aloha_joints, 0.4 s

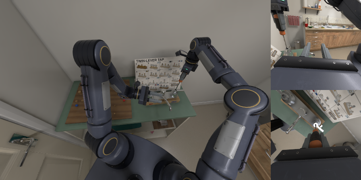R joints -8 59 40 42 -50 98 -47, 612 -55 1122, 0 0 -100, 98 -18 0, 29. L joints -8 32 -22 129 89 79 -163, 391 37 1099, 23 -97 -5, -97 -23 0, 36. Torso joints 576. Base. Head 25 52. Camera 42 33 1583, 56 27 -79, 43 -90 0
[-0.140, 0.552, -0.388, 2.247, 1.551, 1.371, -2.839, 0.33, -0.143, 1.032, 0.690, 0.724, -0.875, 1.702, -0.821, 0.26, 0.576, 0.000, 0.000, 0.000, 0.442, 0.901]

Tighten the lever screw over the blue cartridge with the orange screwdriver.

[-0.140, 0.552, -0.388, 2.247, 1.551, 1.371, -2.839, 0.33, -0.129, 1.052, 0.765, 0.715, -0.941, 1.725, -1.633, 0.00, 0.576, 0.000, 0.000, 0.000, 0.442, 0.901]
